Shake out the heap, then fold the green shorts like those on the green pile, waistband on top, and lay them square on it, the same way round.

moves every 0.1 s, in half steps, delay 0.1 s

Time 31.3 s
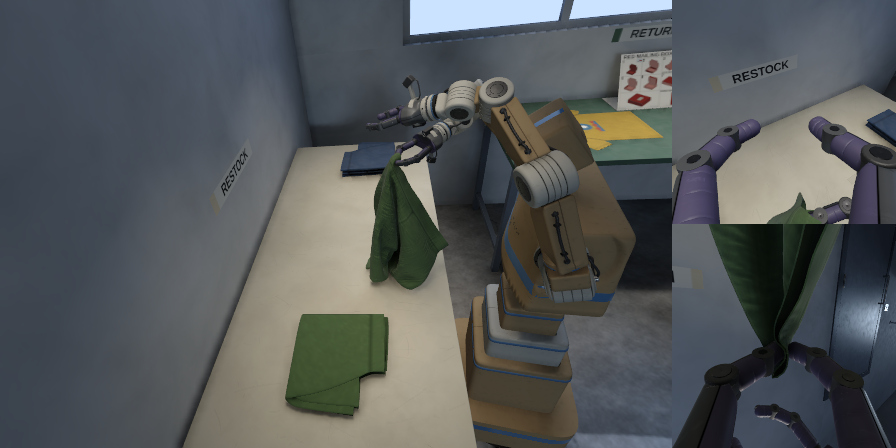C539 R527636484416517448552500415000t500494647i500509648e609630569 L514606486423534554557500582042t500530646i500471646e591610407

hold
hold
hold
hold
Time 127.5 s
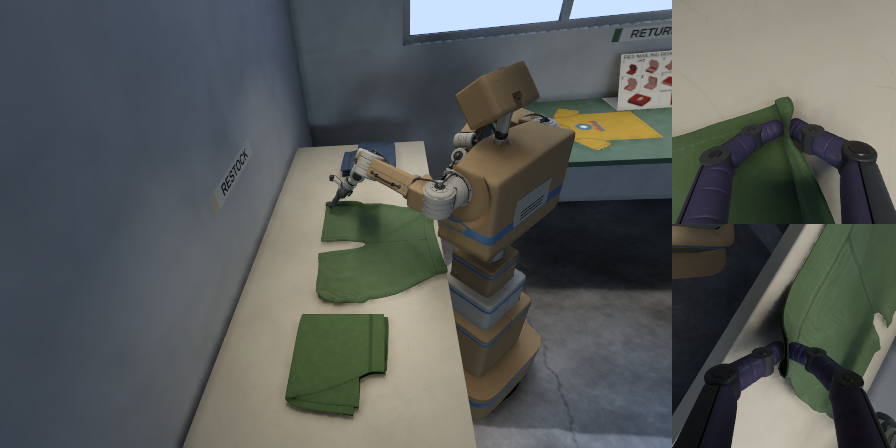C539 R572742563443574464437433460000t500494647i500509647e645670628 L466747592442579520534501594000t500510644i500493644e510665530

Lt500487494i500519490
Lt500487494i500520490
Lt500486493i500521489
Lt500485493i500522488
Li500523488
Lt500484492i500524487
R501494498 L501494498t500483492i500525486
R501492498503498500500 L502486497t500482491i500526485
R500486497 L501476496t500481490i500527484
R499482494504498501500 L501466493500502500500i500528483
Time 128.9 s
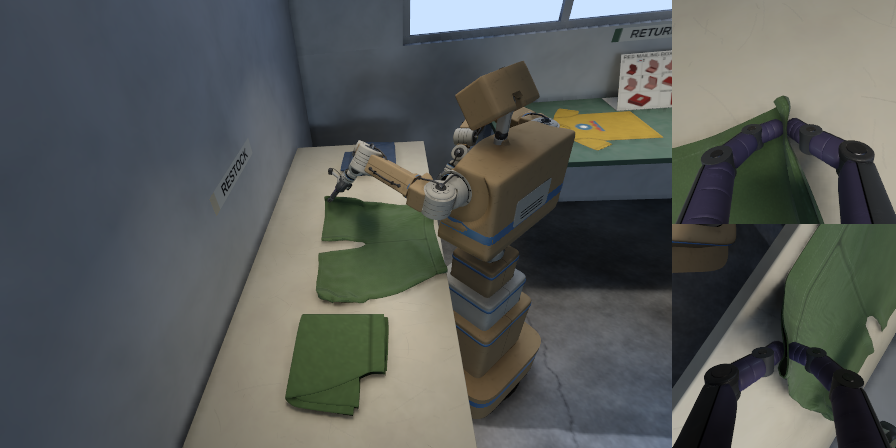C539 R572737561444576466439435455000t500494647i500509647e642664627 L466736591442579521535500594000t500509644i500493644e508658528

R500472487513494500500 L500442480t500478488
R501472486516492500500 L500440477t500478487i500532479
R501472483517490498500 L501440473t500476486i500534477
R500472480517490498500 L502442468t500474484i500537473
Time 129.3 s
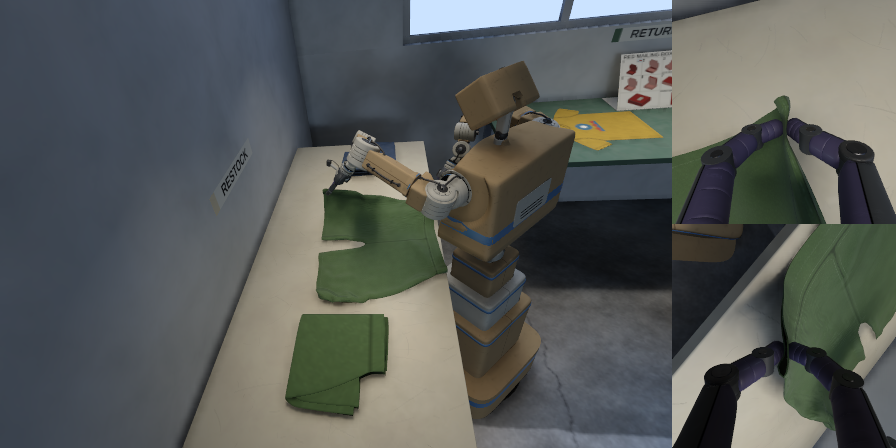C539 R571732559447579471441440445000t500494647i500509647e636655623 L466724587442579521535500594000t500509644i500493644e505649523

R500470480517490498500e466446463 L503444467
R500472480517490498500e470448464 L503448467
R499474479515490497500e473454463 L503450464
R500476477515488497500e474460462 L501452463
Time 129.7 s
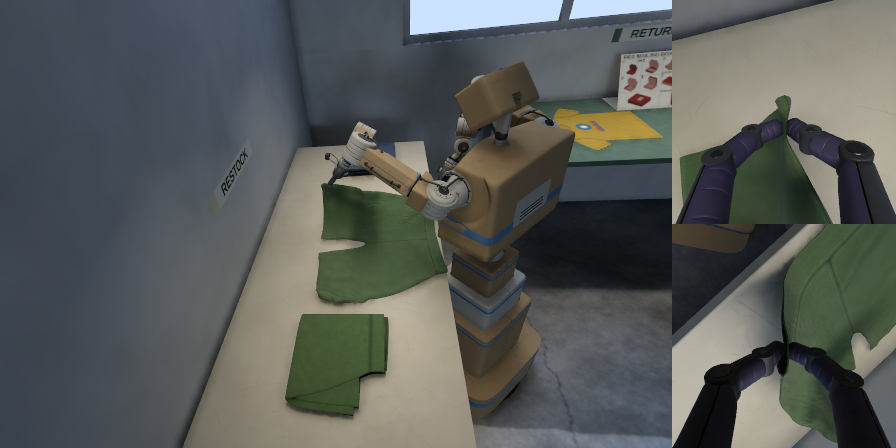C539 R571726555450583477445449434000t500494647i500509647e629644616 L466713580442579521535500594000t500509644i500493644e503641516

R500478477514488498500e477466464 L501460463500500500500e495470468
R499482482511492499500e482472468 L503466467e497472472
R501486486508494499500 L503476477
R502490491506496499500 L501484486
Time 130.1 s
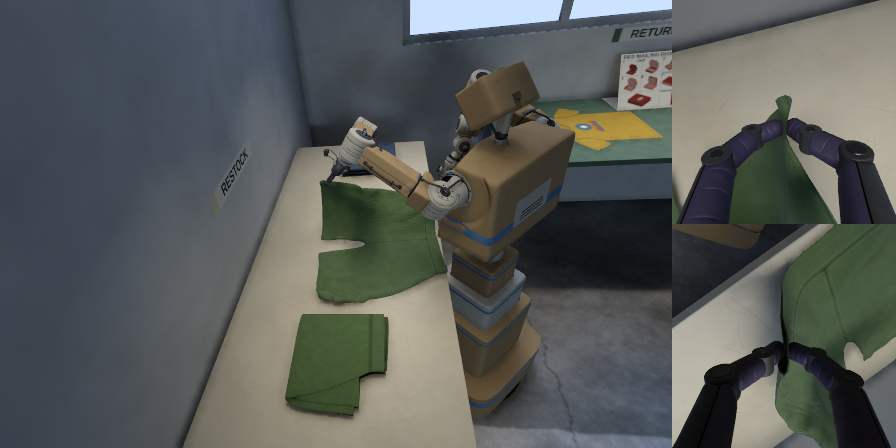C539 R570722551453586482449457425000t500494647i500509647e623635607 L466705572442578522535500594000t500509644i500493644e501634508

hold
L502496497
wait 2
L504496498
hold
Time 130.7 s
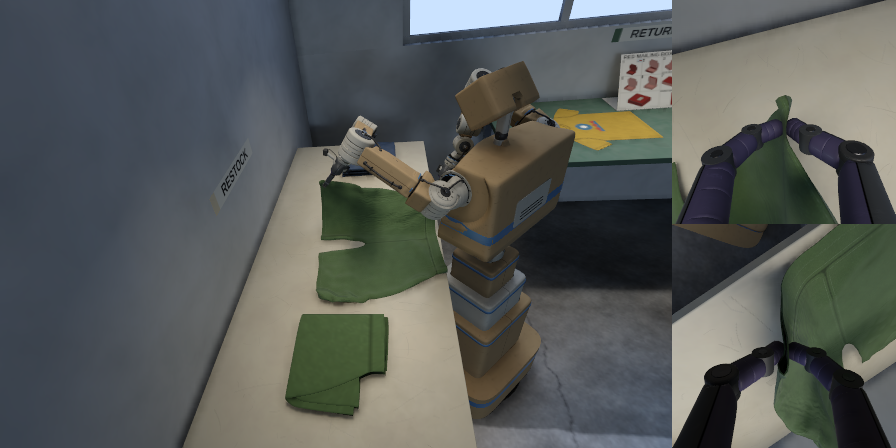C539 R570722550453587483450458424000t500494647i500509647e622634605 L465704571442579521535500594000t500509644i500493644e500633506

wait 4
B497502504
B490508516
B479516533
B468523549
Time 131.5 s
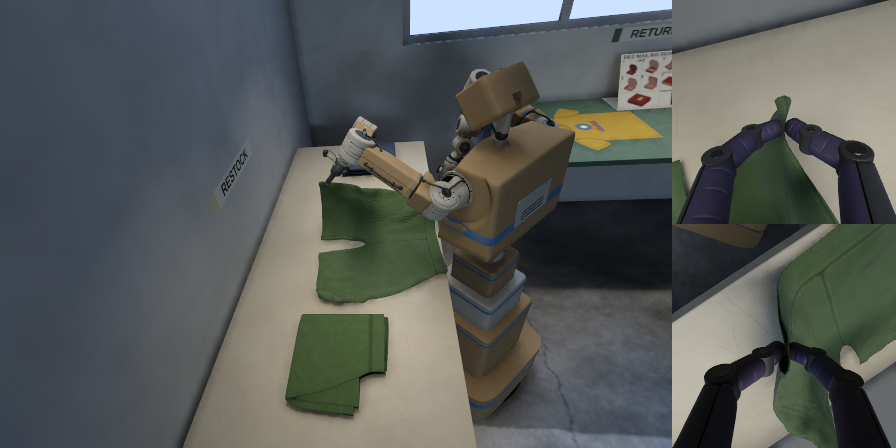C539 R570722548453587481452458423000t500494647i500509647e620634603 L465705567441579520533501594000t500509644i500493644e500633502

B461528560
B458530564
B457531565
R503498502 B460528560
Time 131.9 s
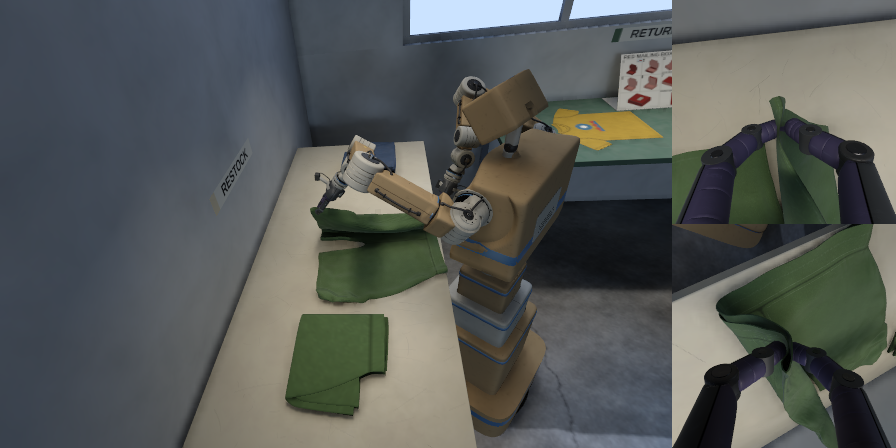C539 R565722519457587474465458416000t500494647i500509647e606633583 L458704520439579510517500599000t500509644i500493644e504633463

B467524550
B479516533
B490508517
hold
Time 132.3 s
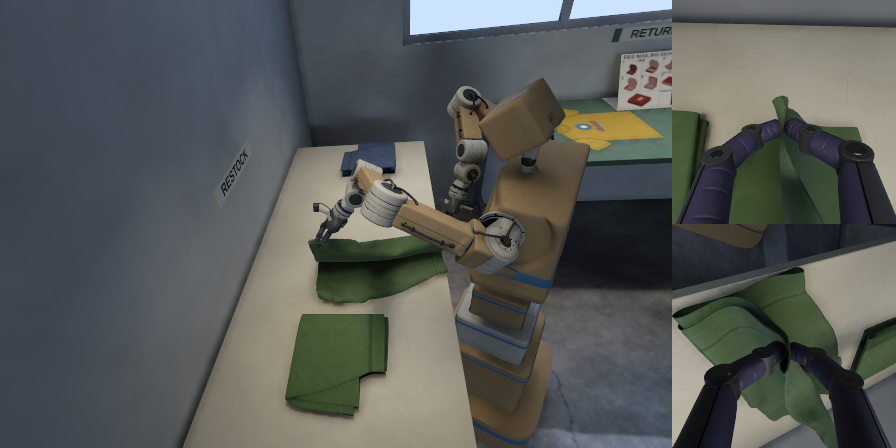C539 R565721494461587469478458412000t500494647i500509647e596634564 L460704479438579502502500600000t500509644i500493644e513633431

hold
hold
hold
hold
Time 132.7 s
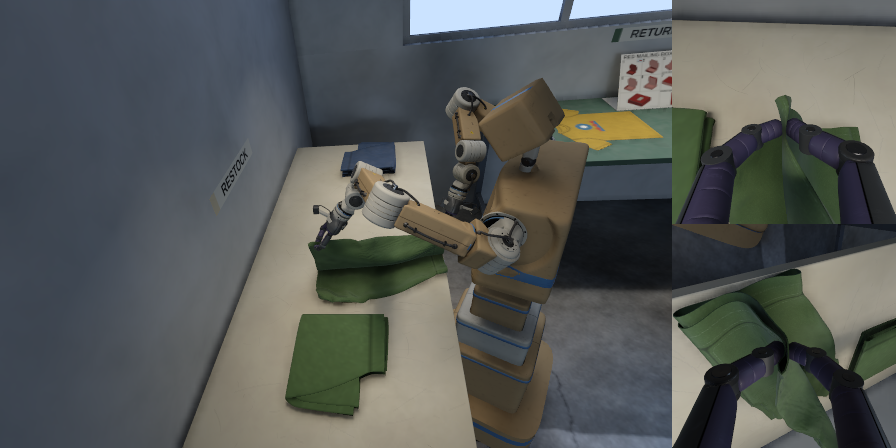C539 R565722494462587468479458412000t500494647i500509647e596634563 L459705478438579500501500600000t500509644i500493644e514633429

hold
hold
R504496501
hold
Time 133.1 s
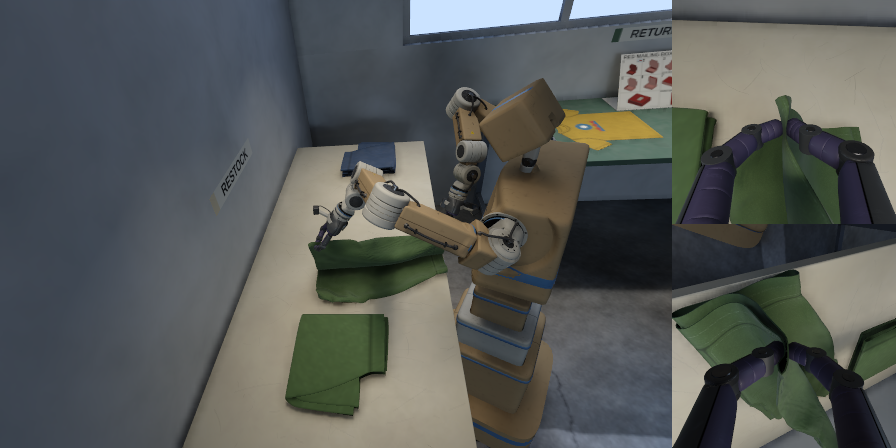C539 R565722494462587468479458412000t500494647i500509647e596634563 L459704478438579501501500600000t500509644i500493644e514633429

R503496500
hold
hold
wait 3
B500501500
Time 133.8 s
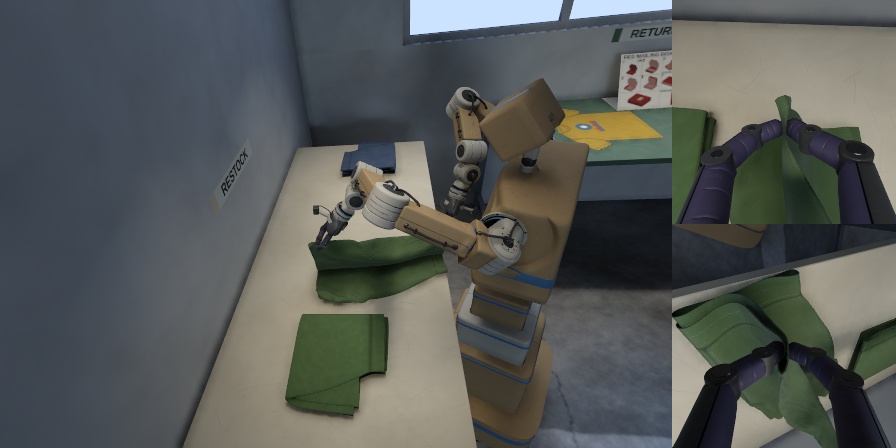C539 R565721494462587468479458412000t500494647i500509647e596633563 L459704478438579501501500600000t500509644i500493644e514633429

R503498502 L504496501 B499502500
R503498505 L503496502 B499503499
R505498507 L505496504 B498503498
R504498508500498500500 L505496507500498500500 B498504498
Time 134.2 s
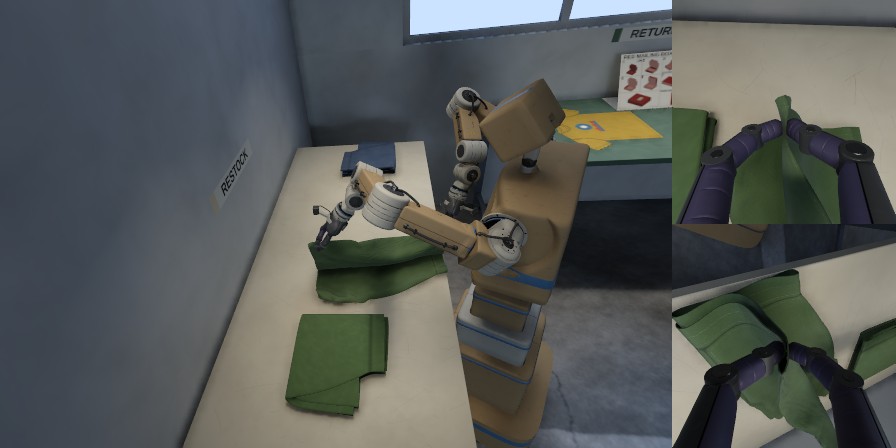C539 R565721493462587468478458412000t500494647i500509647e596633563 L459704477438579501501500600000t500509644i500493644e514633428

R504496511 L507496508 B498506497
R505496514500498500500 L505498507 B498507497
R505498514 L505498507500498500500 B497508496
R506498515500498500500 L507496508 B496509496
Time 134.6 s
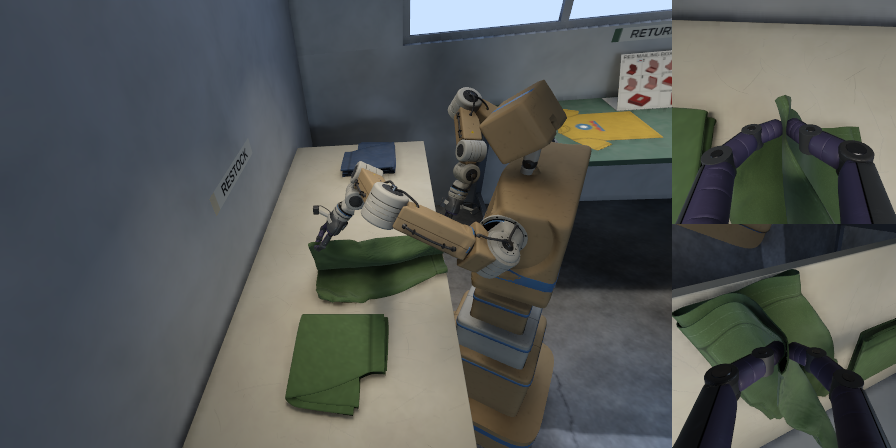C539 R565721494462587468479458412000t500494647i500509647e597634563 L459704478438579500501500600000t500509644i500493644e513633428

R506498518 L507496511 B496510496
R505498517500498500500 L507496511502498501500 B496511495
R505498519 L506496512 B496512494
R506496522500498500500 L506496512500498500500 B495512494
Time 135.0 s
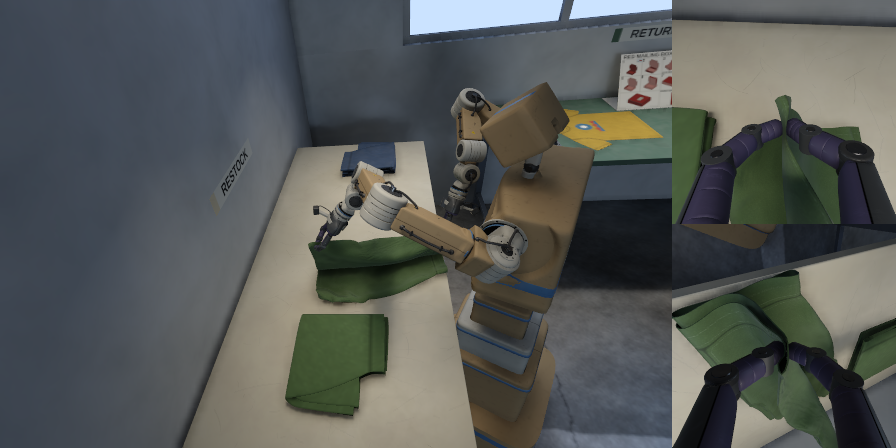C539 R565721494462587468479458412000t500494647i500509647e600635563 L459704478438579501501500600000t500509644i500493644e512633428

R506498522 L507496513500496500500 B495513495
R507498523502496501500 L509496515 B495514494
R504498524 L507498513500498500500 B495514493
R504496524500498500500 L507498513500498500500 B494514493
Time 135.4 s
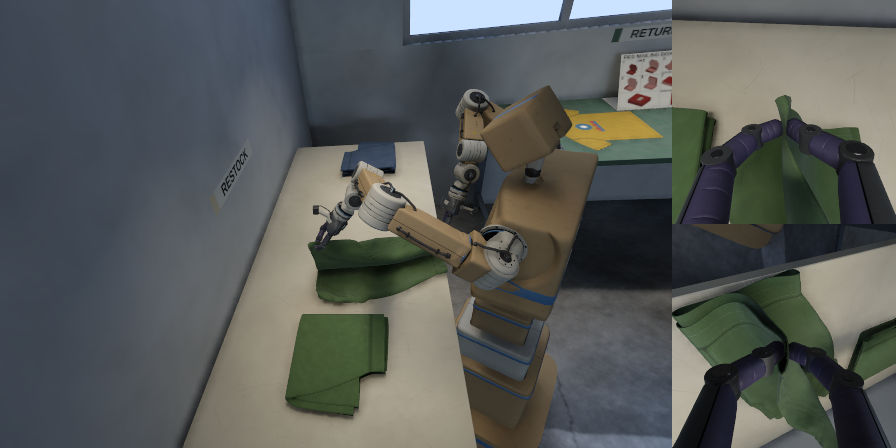C539 R565721494462587468479458412000t500494647i500509647e604636563 L459704478438579501501500600000t500509644i500493644e511634428

R506496525500498500500 L509496515500498500500 B494515494
R507498526500496500500 L509496515500496500500 B494515494
R506498525 L509498515 B494516493
R505498527500498500500 L508498516499498502500 B494516492
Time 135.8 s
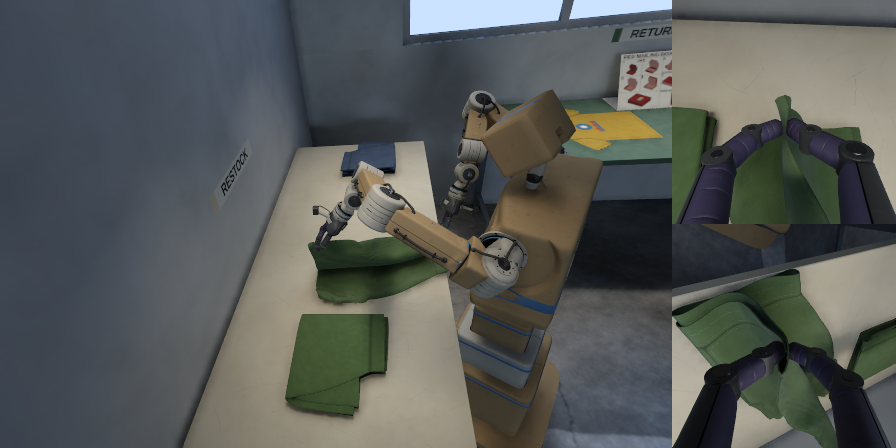C539 R565721494462587468479458412000t500494647i500509647e609638563 L459704477438579500501500600000t500509644i500493644e511634428

R506498525500496500500 L507496513500496500500 B494515493
R506498528e528504519 L508496516500496500500 B494516493
R507496526500498500500e528504519 L509496515 B494516493
R506496525e525508517 L507498513502498501500 B494516492
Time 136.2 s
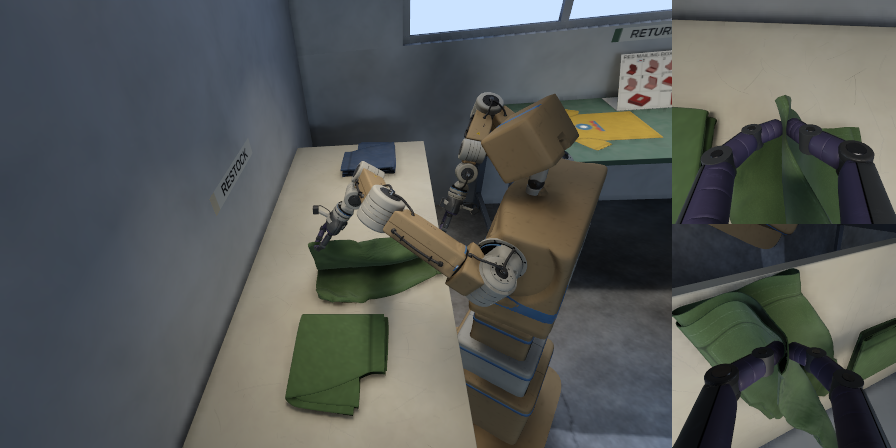C539 R565721494462587468479458412000t500494647i500509647e616639560 L459704478438579500501501600000t500509644i500493644e511635428

R504498524500496500500e525510517 L507498513502496501500 B494515493
R504498524 L507496513500496500500 B494515493
R506498525500498500500 L509496515 B494515493
R504498524502498501500 L506496512500498500500 B495514494
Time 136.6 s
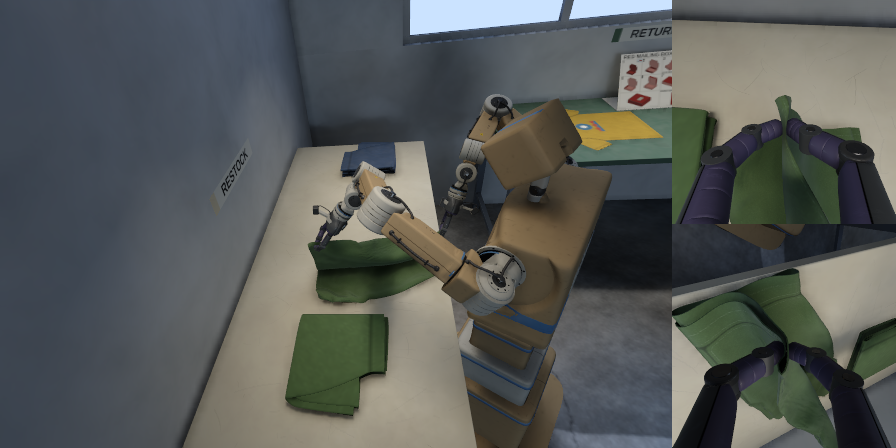C539 R565721494462586467479457412000t500494647i500509647e622641557 L459704478438579500501500600000t500509644i500493644e511636427

R503498522502496501500 L506498512 B495514494
R504496521 L504498511500498500500 B495513494
R506496518500498500500 L505498509502496501500 B495512494
R504498518500498500500 L508496509 B495512495
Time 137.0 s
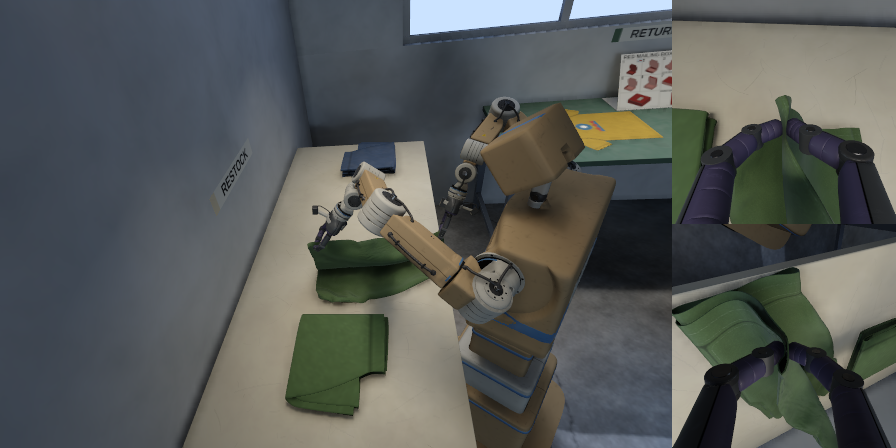C539 R565721494462586468479458412000t500494647i500509647e627642554 L459704477438579500501500600000t500509644i500493644e511637427

R502498517 L507496508500498500500 B496511495
R503496515501498498500 L503498505 B496510495
R505498514 L505498507 B497509496
R504498511500498500500 L505496504500498500500 B497508497
